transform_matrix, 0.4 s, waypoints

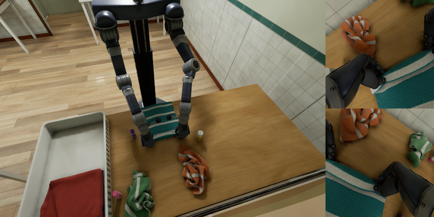R 637 -94 817, -28 17 -94, 96 0 -29, 5, tips 16 28 125, 20 47 125, 4 49 125, -12 47 122, -28 48 109. L 633 81 817, -29 -17 -94, -96 0 29, 9, tips 15 -26 125, 21 -50 125, 4 -50 126, -12 -47 122, -28 -49 109. Base. Camera 1045 -125 1733, -58 15 -80, 26 96 -1
right matrix: 0.053 0.957 -0.284 0.637 0.985 -0.004 0.170 -0.094 0.162 -0.288 -0.944 0.817; gripper: 0.005; thumb: 0.016 0.028 0.125; index: 0.020 0.047 0.125; middle: 0.004 0.049 0.125; ring: -0.012 0.047 0.122; little: -0.028 0.048 0.109
left matrix: 0.046 -0.957 -0.285 0.633 -0.985 0.004 -0.173 0.081 0.166 0.289 -0.943 0.817; gripper: 0.009; thumb: 0.015 -0.026 0.125; index: 0.021 -0.050 0.125; middle: 0.004 -0.050 0.126; ring: -0.012 -0.047 0.122; little: -0.028 -0.049 0.109
base: 0.000 0.000 0.000

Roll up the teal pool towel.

right matrix: 0.049 0.964 -0.261 0.634 0.985 -0.004 0.171 -0.095 0.164 -0.265 -0.950 0.815; gripper: 0.000; thumb: 0.019 0.065 0.110; index: 0.019 0.031 0.117; middle: 0.004 0.040 0.121; ring: -0.012 0.048 0.122; little: -0.028 0.049 0.109
left matrix: 0.041 -0.967 -0.253 0.632 -0.985 0.003 -0.172 0.082 0.167 0.256 -0.952 0.815; gripper: 0.000; thumb: 0.018 -0.064 0.111; index: 0.019 -0.034 0.118; middle: 0.005 -0.042 0.121; ring: -0.012 -0.048 0.122
